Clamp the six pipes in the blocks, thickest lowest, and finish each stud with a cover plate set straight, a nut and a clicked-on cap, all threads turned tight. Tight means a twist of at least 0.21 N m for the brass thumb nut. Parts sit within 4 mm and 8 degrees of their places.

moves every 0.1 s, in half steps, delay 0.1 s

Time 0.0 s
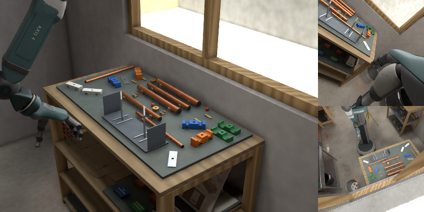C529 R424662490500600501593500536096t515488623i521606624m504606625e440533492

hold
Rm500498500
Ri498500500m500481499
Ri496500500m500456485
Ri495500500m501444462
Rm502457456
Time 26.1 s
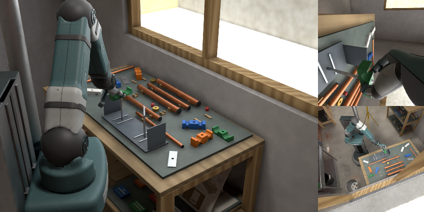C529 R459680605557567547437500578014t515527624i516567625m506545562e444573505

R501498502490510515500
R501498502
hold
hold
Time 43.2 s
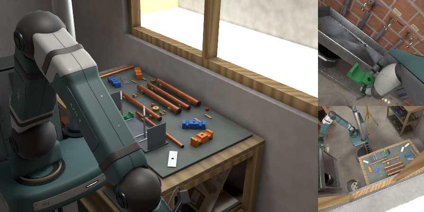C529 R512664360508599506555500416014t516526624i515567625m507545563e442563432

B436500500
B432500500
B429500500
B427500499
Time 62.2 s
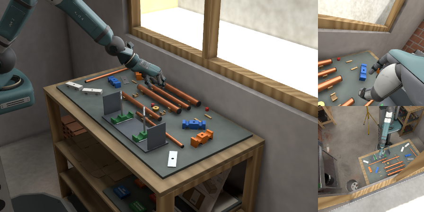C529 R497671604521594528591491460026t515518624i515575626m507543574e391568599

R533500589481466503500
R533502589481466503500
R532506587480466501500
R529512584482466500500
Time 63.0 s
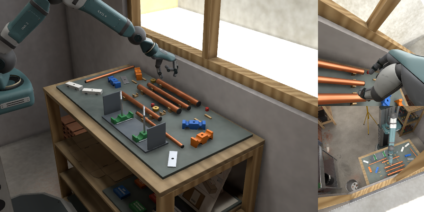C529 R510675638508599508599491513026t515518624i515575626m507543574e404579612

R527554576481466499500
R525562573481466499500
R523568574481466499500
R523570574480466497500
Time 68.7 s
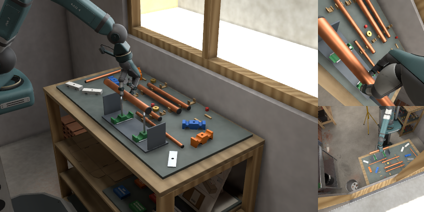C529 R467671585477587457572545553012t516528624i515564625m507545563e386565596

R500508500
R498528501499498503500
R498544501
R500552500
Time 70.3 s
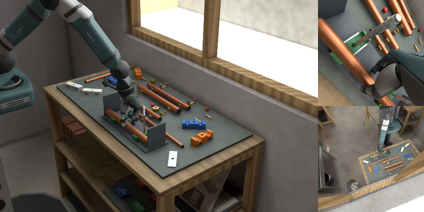C529 R467707585476587457570546554012t515528624i515564625m507545563e405579594

Rt501514496i503486496
Rt500505499i501495499
Rt500499500i500501500
Rt500497500i500503500
Rt500495500i500504500
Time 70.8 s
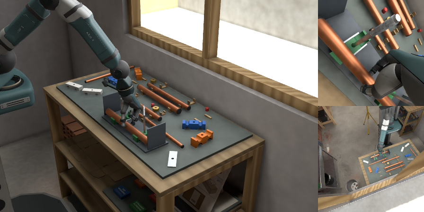C529 R467706585476587457570546554014t515526624i515566625m507545563e405579594

Rt500493500i500507500m500499505
Rt500495500m500498507
Ri500503500m499499509
R502498504i500502500
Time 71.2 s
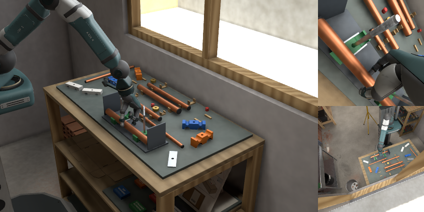C529 R467706585476587457570546554022t515520624i515572625m507543568e405579594

R507486517500496500500m499501504
R516470535500494500500
R527462560501494493500m500500502
R535464579504496486500
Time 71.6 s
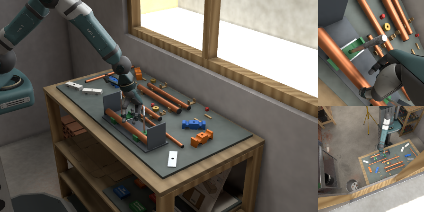C529 R469702590478587456569546556024t515520624i515574625m506544573e404578596

R538470589505498484500
R538472590506500481500
R538478593508500480500
R539484595510502481500
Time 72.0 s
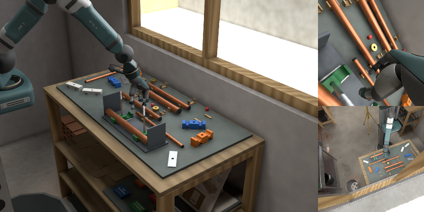C529 R478696608490591459573535559024t515520624i515574625m506543574e402576603

R540494597511502483500
R539500595513502482500
R539506595513502482500
R539514595516502483500
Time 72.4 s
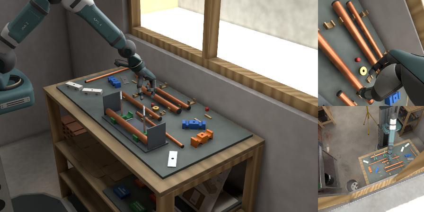C529 R487695628501594467578520560024t515520624i515574625m506543574e403578611

R539520595516502483500
R536522590515502485500
R529520573514502488500
R521516552511502490500
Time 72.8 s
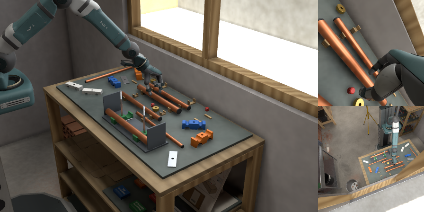C529 R496699647511597477580505560024t515520624i515574625m506543574e407584618

R510508528
hold
R499500503
hold
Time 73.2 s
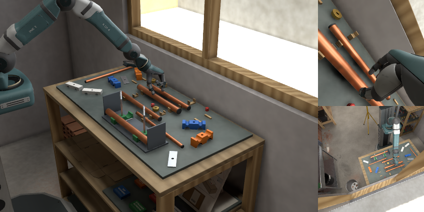C529 R498700652514597480580500560024t515520624i515574625m506543574e409587621

R500504500t500498500i500501500
R499520498
R501536497
R502542499
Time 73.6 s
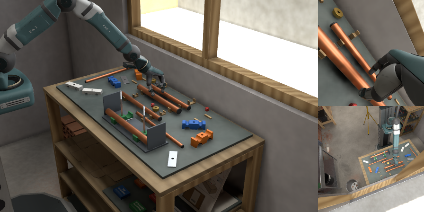C529 R498703652514597480580500560025t515518624i515575625m506543574e410588622

R500538500
R500522500
hold
R500500500
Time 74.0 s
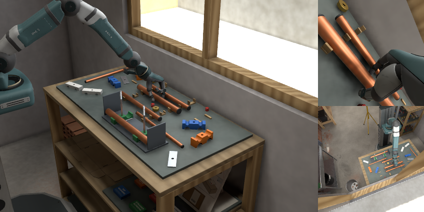C529 R498710652514597480580500560026t515518624i515575625m506543574e413593623

hold
Rt501505500i500495500
hold
Rt500505500
Rt500504500i500495500
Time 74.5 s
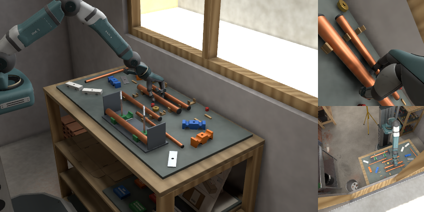C529 R498710652514597480580500560020t515522624i516571625m506543574e413593623

Rt500504500
Rt500504500i500495500
Rt500504500i500495500
Rt500499500i500495500
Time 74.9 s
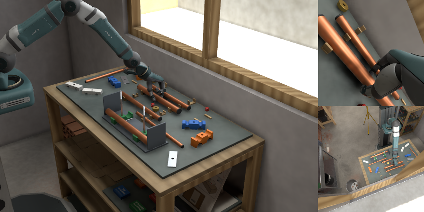C529 R498710652514597480580500560014t515525624i516566625m506543574e413593623

Ri500495500
Rt500507498i500494498m500500499
Rt501516496i501488496m500500497
Rt502523494i503483494
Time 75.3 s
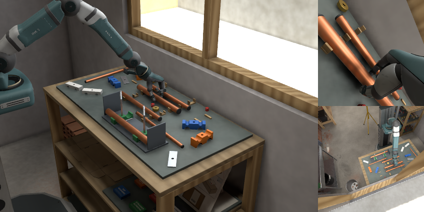C529 R498710652514597480580500560013t515525624i515563625m506543574e413593623

R500496500t502521494i503483494m500500497
R500486500i503482494m500500497
R498472496m500500497
R492456477496500502500m500500497
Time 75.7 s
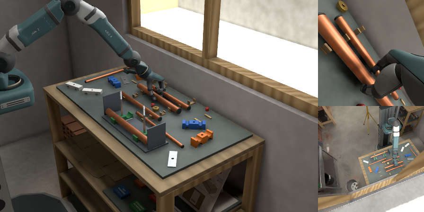C529 R498708651514597480580500560011t516527624i516563625m506543570e412592622

R485444454492500506500
R478442432489500510500m500500497
R472446417487500514500
R471450411485500515500m500500497
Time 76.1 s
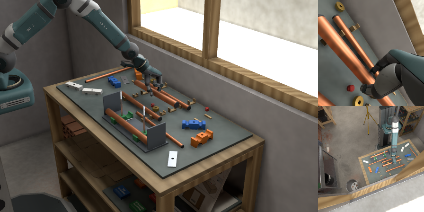C529 R494697641510596475580508559011t516528624i516564625m506544567e407584618

R472450408487500514500
R472450404488500515500i503481493m500501497
R472450404488500515500
R472450404489500517500
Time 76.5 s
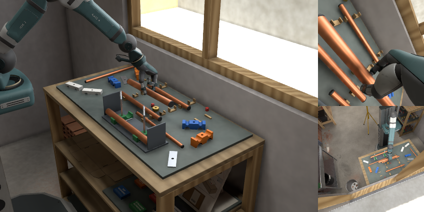C529 R487687622500594466579521558011t516528624i516564625m506544564e400576610

R473450406490500516500
R473450406490502516500
R474452407493502517500
R479460421494502514500
